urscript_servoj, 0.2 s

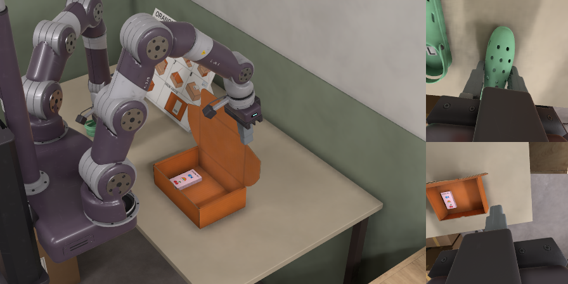R joints 2 17 -4 115 1 41 -2, 451 -200 330, 17 0 -98, -1 -100 -1, 0. L joints 34 46 27 106 2 2 -38, 325 367 29, 0 0 -100, -4 -100 0, 43. Torso joints 794. Base. Camera -429 -1271 1349, 47 65 -60, 81 -58 0
servoj([0.0359, 0.3040, -0.0626, 2.0123, 0.0166, 0.7120, -0.0399]) # right
rq_move(255) # right
servoj([0.5939, 0.7953, 0.4737, 1.8447, 0.0262, 0.0267, -0.6589]) # left
rq_move(138) # left
set_torso([0.794])
set_base([0.000, 0.000, 0.0000])

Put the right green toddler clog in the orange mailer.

servoj([0.5924, 0.7856, 0.4715, 1.8520, 0.0238, 0.0316, -0.6551]) # left
rq_move(153) # left
set_base([0.000, 0.000, 0.0001])
